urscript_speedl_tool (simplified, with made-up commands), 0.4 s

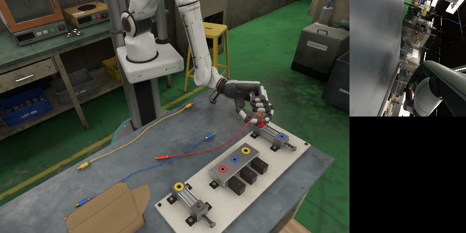R 276 593 629, 20 29 -94, 98 -13 17, 0, tips 19 53 154, 26 79 158, 9 64 88, -14 62 80, -31 60 72. Base. Camera 1476, -4 65 76, 100 6 0

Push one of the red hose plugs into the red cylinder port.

speedl(in_tool([-0.021, 0.007, -0.004, 0.04, 0.01, -0.15]), a=5)
rq_move(255)
set_thumb([-0.004, -0.028, 0.018])
set_index([-0.008, 0.026, 0.021])
set_middle([0.000, 0.000, 0.000])
set_ring([0.000, 0.000, 0.000])
set_little([0.000, 0.000, 0.000])
set_base([0.000, 0.000, 0.000])
